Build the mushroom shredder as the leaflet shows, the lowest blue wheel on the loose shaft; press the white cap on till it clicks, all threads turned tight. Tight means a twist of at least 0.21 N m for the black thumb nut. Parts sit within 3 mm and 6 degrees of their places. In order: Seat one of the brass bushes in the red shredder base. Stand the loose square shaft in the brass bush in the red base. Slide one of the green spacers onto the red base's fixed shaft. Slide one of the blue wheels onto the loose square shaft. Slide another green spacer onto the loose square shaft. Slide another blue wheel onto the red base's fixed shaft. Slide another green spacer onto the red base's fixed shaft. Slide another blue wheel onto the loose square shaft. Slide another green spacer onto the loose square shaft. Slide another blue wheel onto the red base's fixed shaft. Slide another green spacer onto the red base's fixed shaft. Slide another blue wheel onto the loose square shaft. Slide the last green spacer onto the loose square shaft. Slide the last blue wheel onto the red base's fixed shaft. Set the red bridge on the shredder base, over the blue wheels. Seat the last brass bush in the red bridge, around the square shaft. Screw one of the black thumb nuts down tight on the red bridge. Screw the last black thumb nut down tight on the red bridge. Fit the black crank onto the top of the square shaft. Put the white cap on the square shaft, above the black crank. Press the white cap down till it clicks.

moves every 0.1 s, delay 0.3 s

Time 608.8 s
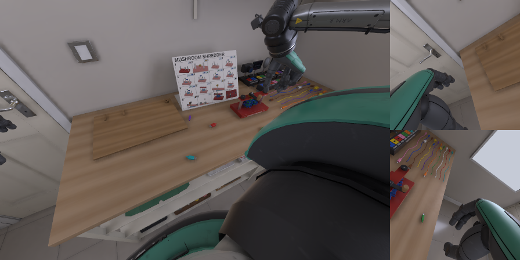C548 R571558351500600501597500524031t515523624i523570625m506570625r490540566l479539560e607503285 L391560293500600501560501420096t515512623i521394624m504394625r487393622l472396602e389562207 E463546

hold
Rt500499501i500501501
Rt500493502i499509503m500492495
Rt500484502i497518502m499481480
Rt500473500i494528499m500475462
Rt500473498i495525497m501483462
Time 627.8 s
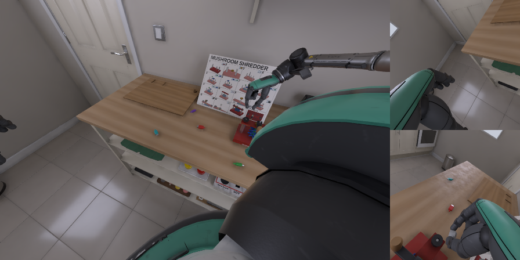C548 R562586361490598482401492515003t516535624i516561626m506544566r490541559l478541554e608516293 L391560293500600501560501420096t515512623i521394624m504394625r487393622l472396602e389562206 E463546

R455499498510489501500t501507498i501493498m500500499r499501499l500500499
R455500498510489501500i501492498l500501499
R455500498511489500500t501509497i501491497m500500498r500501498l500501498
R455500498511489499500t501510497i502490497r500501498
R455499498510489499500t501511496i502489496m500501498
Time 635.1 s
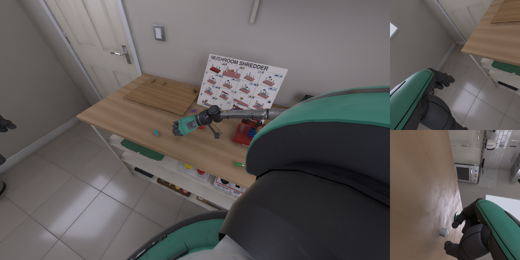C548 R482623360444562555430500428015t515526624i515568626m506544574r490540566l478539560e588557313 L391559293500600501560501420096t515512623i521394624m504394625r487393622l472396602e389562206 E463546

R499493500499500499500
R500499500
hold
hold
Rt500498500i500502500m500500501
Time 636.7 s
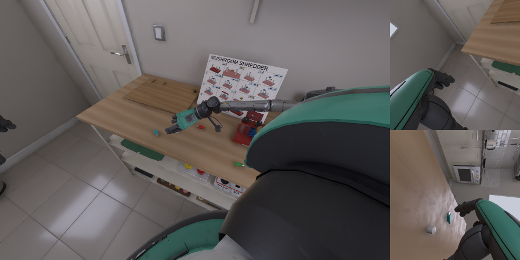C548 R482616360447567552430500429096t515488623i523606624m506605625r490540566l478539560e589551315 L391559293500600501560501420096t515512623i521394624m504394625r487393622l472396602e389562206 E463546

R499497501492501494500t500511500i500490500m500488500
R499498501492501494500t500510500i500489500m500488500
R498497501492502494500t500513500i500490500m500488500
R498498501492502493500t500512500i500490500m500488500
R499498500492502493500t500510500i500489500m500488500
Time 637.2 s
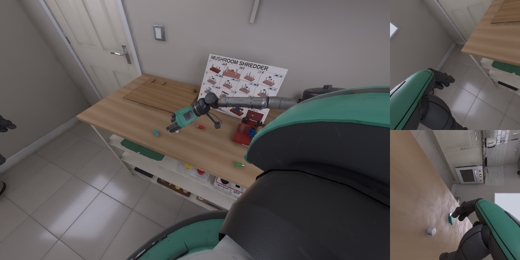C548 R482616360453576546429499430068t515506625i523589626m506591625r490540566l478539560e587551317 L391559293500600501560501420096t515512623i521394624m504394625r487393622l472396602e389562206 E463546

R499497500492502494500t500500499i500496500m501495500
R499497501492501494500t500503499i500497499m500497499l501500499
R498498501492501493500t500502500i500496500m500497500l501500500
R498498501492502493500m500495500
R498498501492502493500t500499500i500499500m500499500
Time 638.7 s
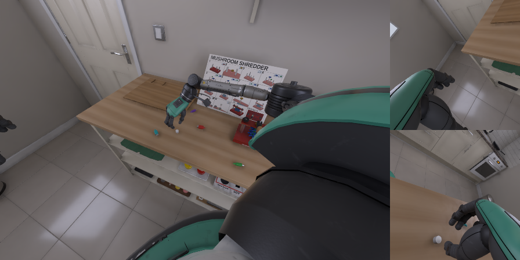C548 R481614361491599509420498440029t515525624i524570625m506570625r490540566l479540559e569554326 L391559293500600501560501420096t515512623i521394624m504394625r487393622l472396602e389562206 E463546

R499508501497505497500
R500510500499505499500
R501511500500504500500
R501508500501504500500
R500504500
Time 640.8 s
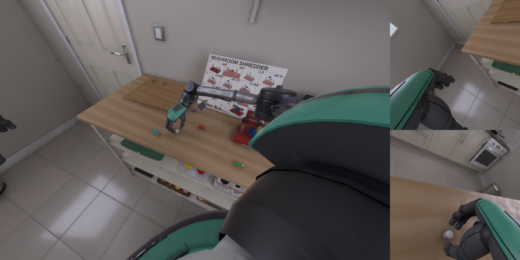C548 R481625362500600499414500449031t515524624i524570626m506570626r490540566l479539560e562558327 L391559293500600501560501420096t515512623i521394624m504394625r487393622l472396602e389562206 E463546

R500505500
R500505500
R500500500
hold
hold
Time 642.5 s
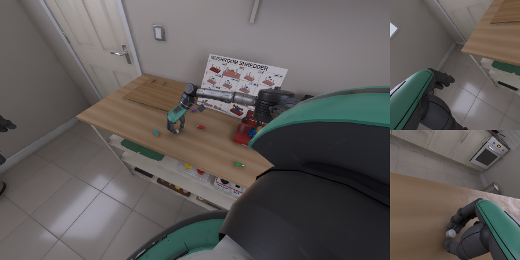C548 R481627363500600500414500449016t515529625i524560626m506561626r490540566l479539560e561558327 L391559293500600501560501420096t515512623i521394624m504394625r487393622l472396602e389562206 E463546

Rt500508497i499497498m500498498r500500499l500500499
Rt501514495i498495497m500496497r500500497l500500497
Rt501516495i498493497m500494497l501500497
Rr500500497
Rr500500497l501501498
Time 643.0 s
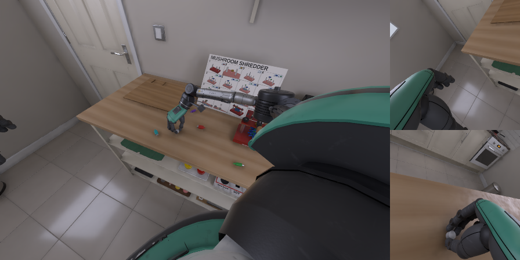C548 R481627362500600500414500449009t515532625i524556626m506557626r490540566l479539560e561558327 L391559293500600501560501420096t515512623i521394624m504394625r487393622l472396602e389562206 E463546

Rt502514496m499494497r500500497l501500498
Rr500500497l500500498
Ri498492497r500500497l500500498
R500496500
R500487500r500501497l500501498
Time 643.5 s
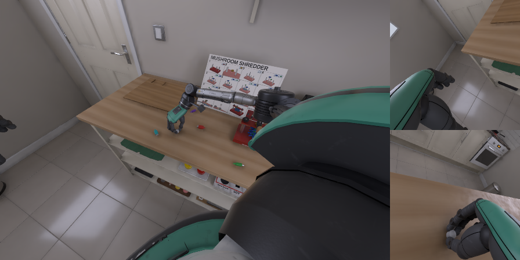C548 R481627362500600500414500449007t515534624i524556625m506557625r490540561l479540555e561558327 L391559293500600501560501420096t515512623i521394624m504394625r487393622l472396602e389562206 E463546

R500478500
R501470500
R501467500r499501499l500501499
R500471499
R500479499
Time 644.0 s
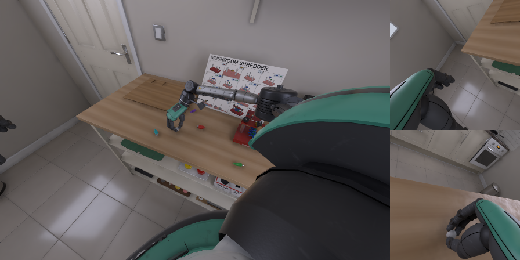C548 R481623362500600500414500449007t515534624i524556625m506556625r490541557l479541552e562557327 L391559293500600501560500420096t515512623i521394624m504394625r487393622l472396602e389562206 E463546

R500490500r500502499l500500499
hold
hold
hold
hold
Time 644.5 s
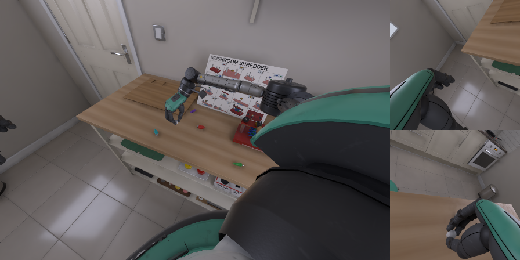C548 R481610362500600500414500449007t515534624i524556625m506556625r490542556l478542551e565552328 L391559293500600501560501420096t515512623i521394624m504394625r487393622l472396602e389562206 E463546

R502499499
R506499499501501500500
R511499499501503500500
R516498499500505500500
R522497499499507500500
R526494498500508500500
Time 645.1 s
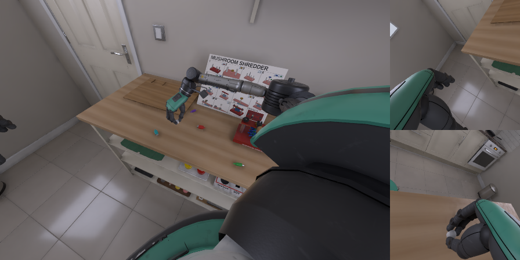C548 R483610362500600500413500450007t515534624i524556625m506556625r490543556l478542551e566552328 L391560293500600501560500420096t515512623i521394624m504394625r487393622l472396602e389562206 E463546

R530490498500509500500e531492486
R534486497500510501500e534489483
R536481496500511500500e535484481
R533477496500510500500e531482481
R527477495499508500500e525483482
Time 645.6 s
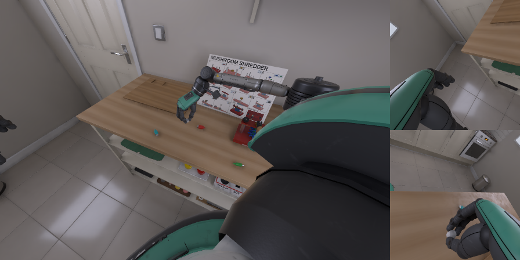C548 R496606361500600501407500463007t515534624i524556625m506556625r490543556l478542551e579548323 L391560293500600501560500420096t515512623i521394624m504394625r487393622l472396602e389562206 E463546

R519479494499507500500e519483485
R513483493499505500500e515481488
R509486493500503500500e510482491
R506487494500503500500e509482493
R505489494e505477494 Le500499500
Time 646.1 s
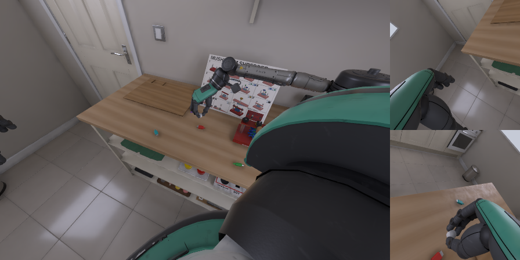C548 R510595358500600501402500479007t515534624i524556625m506556625r490543556l478542551e595539313 L391560293500600501560501420096t515512623i521394624m504394625r487393622l472396602e389562206 E463546

R504489494500502500500e502466495
R501491490e497454496
R498490490500501500500e491450497
R498492490e487451496
R497492488e484453494
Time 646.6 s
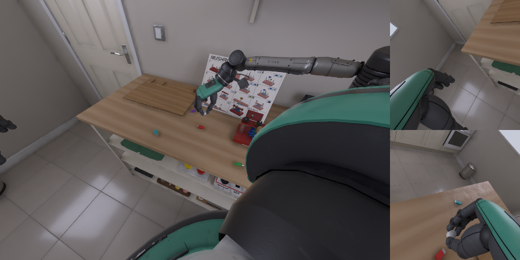C548 R513589354500600501401500483007t515534624i524556625m506556625r490543556l478542551e599526309 L391559293500600501560500420096t515512623i521394624m504394625r487393622l472396602e389562206 E463546

R496494486e482457493
R494496483e480462493
R491497480e480466493
R490501476e480472494
R489505473500499500500e482477495
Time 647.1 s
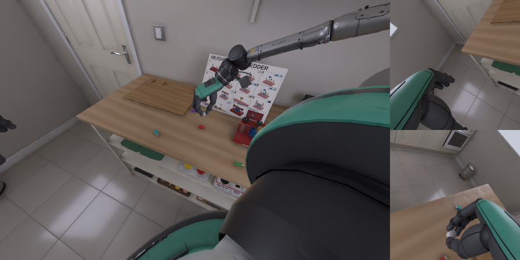C548 R512585347500600500401500484007t515534624i524556625m506556625r490543556l478542551e591500306 L391559293500600501560501420096t515512623i521394624m504394625r487393622l472396602e389562206 E463546

R490508472500498500500e485484497
R492509474500498501500e489490498
R494508480e493494499
R497506487500499500500e496497500
R499503493e498499500
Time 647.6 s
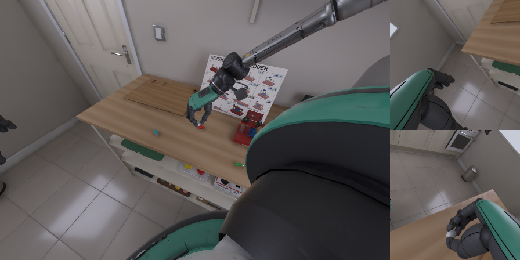C548 R506588334501600500402501482007t515534624i524556625m506556625r490543556l478542551e581486303 L391560293500600501560501420096t515512623i521394624m504394625r487393622l472396602e389562206 E463546

hold
hold
hold
B499498497
B494493485
B486486468
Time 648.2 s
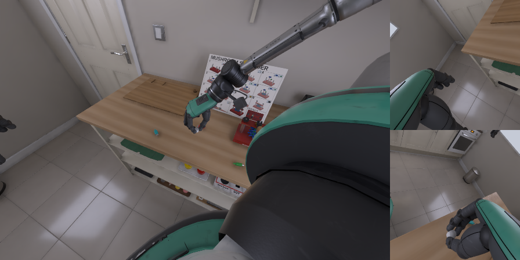C548 R505590329500600500402500481007t515534624i524556625m506556625r490543556l478542551e579483303 L391559293500600501560501420096t515512623i521394624m504394625r487393622l472396602e389562206 E463546

B478480452
B473475441
Ri498491497 B470473435
R502499499500500501500 B471473435
B474476441
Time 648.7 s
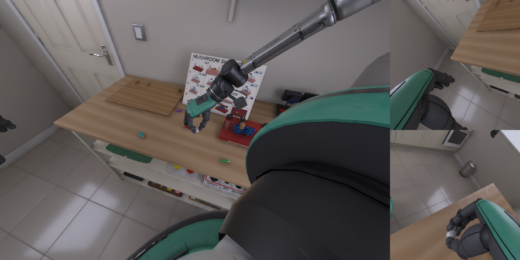C548 R506590329501600500402501481007t515534624i524556625m506556625r490543556l478542551e576483305 L391560293501600501560500420096t515512623i521394624m504394625r487393622l472396602e389562204 E463546

B479480452
B485486466
B493493484
hold
hold
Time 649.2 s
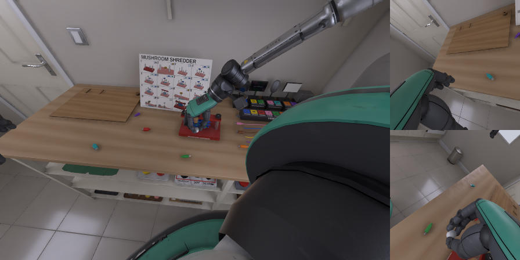C548 R505589329499600500402499481007t515534624i524556626m506556625r490543556l478542551e576484304 L391559293500600501560501420096t515512623i521394624m504394625r487393622l472396602e387562205 E463546

hold
hold
hold
hold
hold
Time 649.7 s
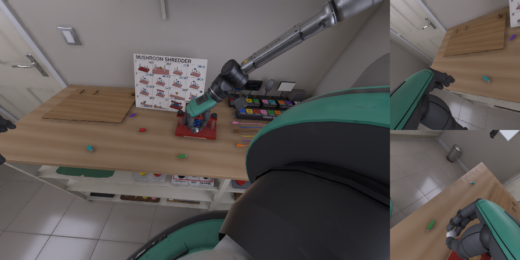C548 R505589329500600500402500481007t515534624i524556626m506556625r490543556l478542551e580484303 L391560293500600501560500420096t515512623i521394624m504394625r487393622l472396602e390562206 E463546

hold
hold
R497499502500501501500
R490496507501503503500
R479493516502507505500e491500507
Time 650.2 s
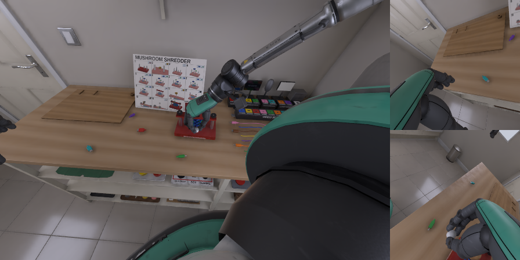C548 R505589329500600500402500481007t515534624i524556626m506556625r490543556l478542551e579484303 L391559293500600501560501420096t515512623i521394624m504394625r487393622l472396602e389562206 E463546

R469489526503512508500t503513496i498490496e486500510
R465485534504516510500e489503510
R468483541506520511500e497507510
R475483544508523512500e507515510
R486486542508523512500e519525510
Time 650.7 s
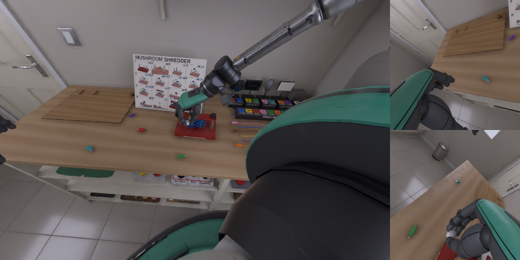C548 R494586337491600504401491494007t515534624i524555626m506556625r490543556l478542551e575484306 L391559293500600501560501420096t515512623i521394624m504394625r487393622l472396602e389562206 E463546

R496492533507519509500e525533509
R501496522506514506500e525532506
R502498513504509503500e519526504
R500498507502505502500e512516502
R500499502501502501500e505507501
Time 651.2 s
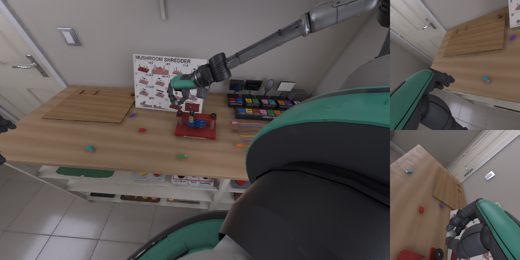C548 R484580358478595522408473528007t516534624i525555625m506556625r490543556l478542551e580493311 L391559293500600501560501420096t515512623i521394624m504394625r487393622l472396602e389562206 E463546

R500500500
hold
hold
hold
R501500501500501500500
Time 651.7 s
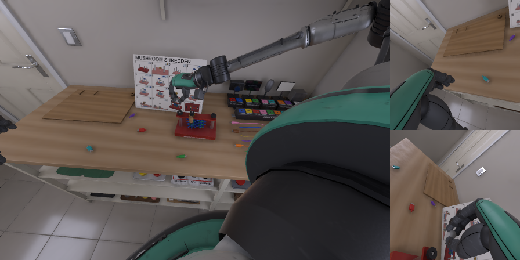C548 R484579361477594526411469533007t516534624i525555625m506556625r490543556l478542551e585500312 L391560293500600501560501420096t515512623i521394624m504394625r487393622l472396602e389562206 E463546

R502500505499504499500
R503500510497507497500e491492501
R505500513494510496500e489489501
R508502514493512496500e491493502
R511503514493514496500e498502503
R515507513491516495500e509518505
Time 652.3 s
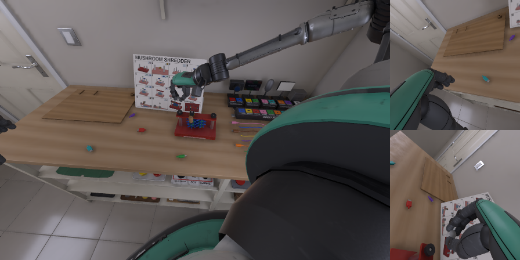C548 R486579364482595525413473540007t516534624i525555625m506556625r490543556l478542551e583499312 L391559293500600501560501420096t515512623i521394624m504394625r487393622l472396602e389562206 E463546

R519510509488516495500t501513496i497490496m500496498e517532506
R521512502488514495500e520537504
R520512497489511496500e519533500
R516510494491508497500e514525498
R509505494494504498500e508514498
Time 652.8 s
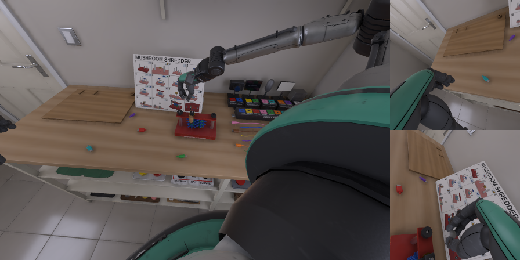C548 R494583370496599511426490566007t515534624i524555625m506556625r490543556l478542551e585504314 L391559293500600501560501420096t515512623i521394624m504394625r487393622l472396602e389562206 E463546

R503501497
R500500499500501500500
R500500500
R500500500500500500500
hold
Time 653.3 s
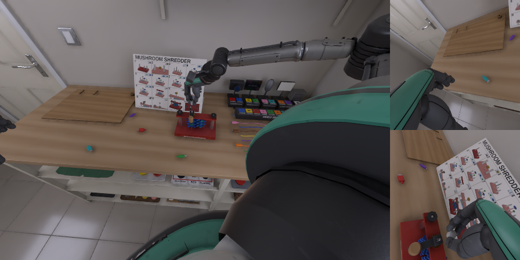C548 R500586367500600500433500574007t515534624i524555625m506556625r490543556l478542551e591516314 L391559293500600501560501420096t515512623i521394624m504394625r487393622l472396602e389562206 E463546

R500505500
R501510500
R501512500
R500512500
R500507500
hold
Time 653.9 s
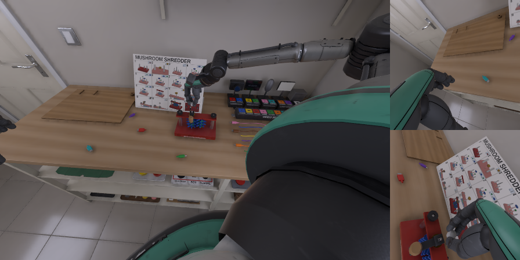C548 R500589367500600500433500574007t515534624i524555625m506556625r490543556l478542551e591516315 L391559293500600501560501420096t515512623i521394624m504394625r487393622l472396602e389562206 E463546

R500500500
hold
Rt502514495i498493497m500495497
R499501499
R499503498
R499505498
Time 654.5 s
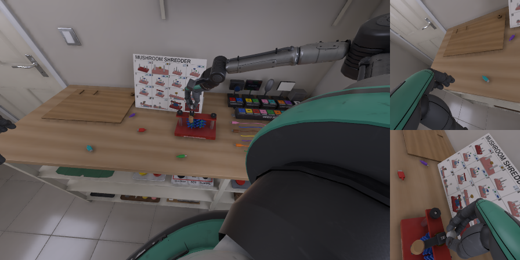C548 R500592367500600500433500574007t515534624i524555625m506556625r490543556l478542551e590516315 L391559293500600501560501420096t515512623i521394624m504394625r487393622l472396602e389562206 E463546

R499505499
R500505499
R500505500
R500505500
R500504500
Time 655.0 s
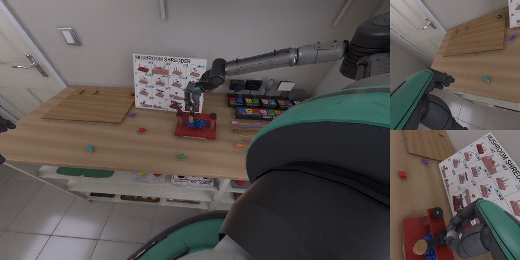C548 R499594366500600500433500574007t515534624i524556625m506557624r490543556l478542551e589516316 L391559293500600501560501420096t515512623i521394624m504394625r487393622l472396602e389562206 E463546

R500504500
R500506500
R500499500
hold
hold
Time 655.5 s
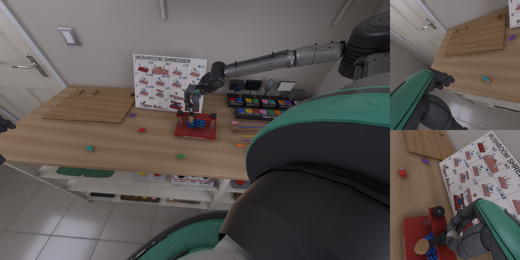C548 R499596367500600500433500574007t515534624i524556625m506556624r490543556l478542551e588516317 L391559293500600501560501420096t515512623i521394624m504394625r487393622l472396602e389562207 E463546

hold
hold
R501498499
R502497498
hold
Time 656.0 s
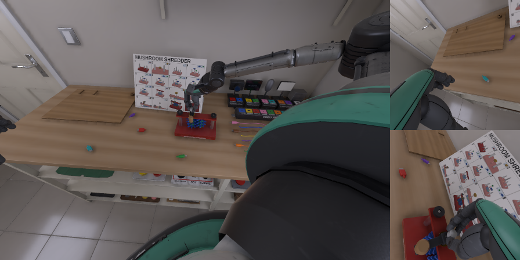C548 R499596366500600500433500574007t515534624i524556625m506557624r490543556l478542551e589516316 L391559293500600501560500420096t515512623i521394624m504394625r487393622l472396602e389562206 E463546

hold
hold
hold
R500502500
R500504500
R500504500
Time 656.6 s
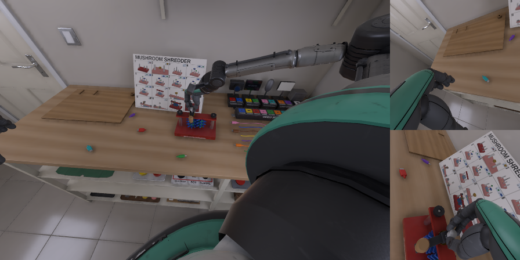C548 R500595366500600500433500574007t515534624i524556625m506557624r490543556l478542551e589516316 L391559293500600501560501420096t515512623i521394624m504394625r487393622l472396602e389562206 E463546

R500504500
R500504500
R500504500
R500504500
R500500500
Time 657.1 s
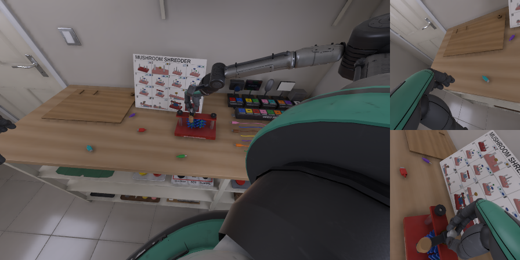C548 R500597366500600500433500574007t515534624i524556625m506557624r490543556l478542551e589516316 L391559293500600501560501420096t515512623i521394624m504394625r487393622l472396602e389562206 E463546

hold
hold
hold
hold
hold
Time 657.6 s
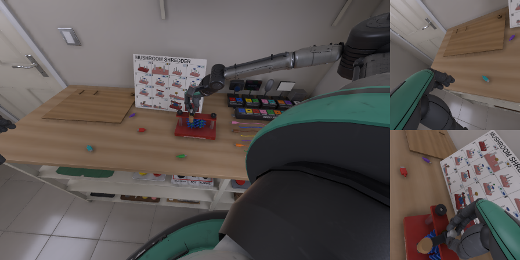C548 R500598366500600500433500574007t515534624i524556625m506556624r490543556l478542551e588516317 L391559293500600501560501420096t515512623i521394624m504394625r487393622l472396602e389562207 E463546

Rm500495498
Rt501506498i499497499m500497499
Rt500499500i500501500m500501500
hold
Rt500499500i500502500m500502500
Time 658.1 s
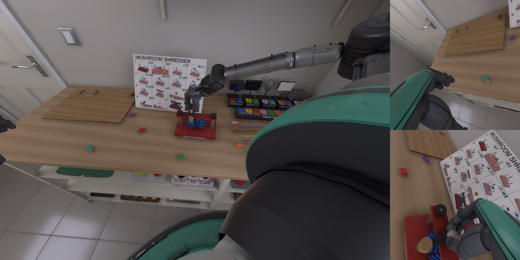C548 R500598366500600500433500574007t515534624i524556625m506556624r490543556l478542551e588516317 L391559293500600501560501420096t515512623i521394624m504394625r487393622l472396602e389562206 E463546

Rt500498500i500502500m500503500
Rt500497500i500503500m500504500
Rt500492500i500511500m500511501r500499502l500499501
Rt500494500i500510500m500512501r500498506l501498505
Ri500507500m500507501r500499504l501499504
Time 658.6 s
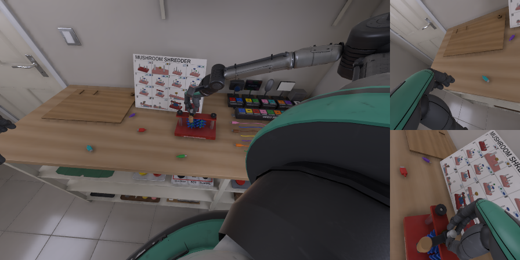C548 R500598366500600500433500574012t515532624i524558625m506558624r490543556l478542551e588516317 L391559293500600501560501420096t515512623i521394624m504394625r487393622l472396602e389562206 E463546

Rm500501501r500497504l500499503
R499494501r500498504l501498503
R497487502
R494486507l501499502
R490493511r500500502l500500501
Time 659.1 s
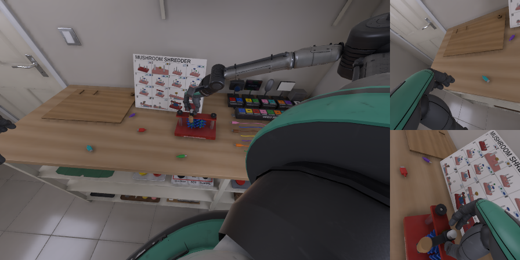C548 R500598366500600500433500574029t514525624i524569625m506570625r490541561l478540555e588516316 L391559293500600501560501420096t515512623i521394624m504394625r487393622l472396602e389562206 E463546

R491498510l500501501
R495500505r500501501
Rr500501501l500501501
hold
hold
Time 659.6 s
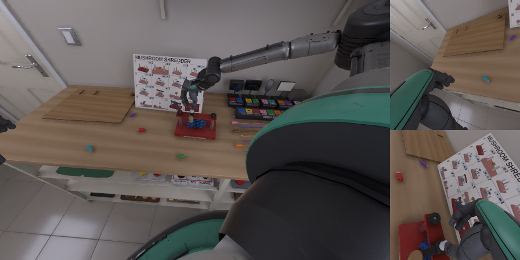C548 R496594370500600500433500574029t514525624i524569625m506569626r490539565l479538558e584511318 L391559293500600501560501420096t515512623i521394624m504394625r487393622l472396602e389562206 E463546

Rt501501501
hold
R500503500
R500506500t501502500
R501508500
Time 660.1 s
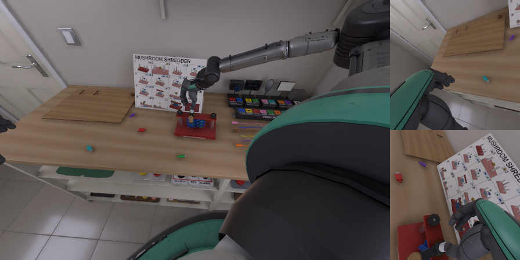C548 R496594370500600500433500574030t515524625i524569625m506569626r490540566l478539559e583511319 L391559293500600501560501420096t515512623i521394624m504394625r487393622l472396602e389562206 E463546

R501511501t501504499
R501513502
R501513502
R501514502t502506499
R501515503t503507500
